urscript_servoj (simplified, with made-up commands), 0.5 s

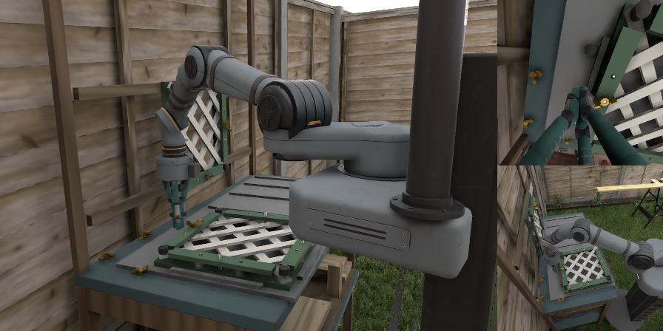R joints -34 49 67 66 -15 55 166, 645 -45 54, 0 -1 -100, -29 -96 1, 2. Torso joints 865. Base. Camera -196 720 476, 60 -77 -22, -79 -61 -1
servoj([-0.5850, 0.8634, 1.1711, 1.1456, -0.2647, 0.9658, 2.9045])
rq_move(251)
set_torso([0.865])
set_base([0.000, 0.000, 0.0000])

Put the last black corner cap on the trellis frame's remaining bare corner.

servoj([-0.5364, 0.9355, 1.1613, 1.1502, -0.1438, 0.8684, 2.7557])
rq_move(213)
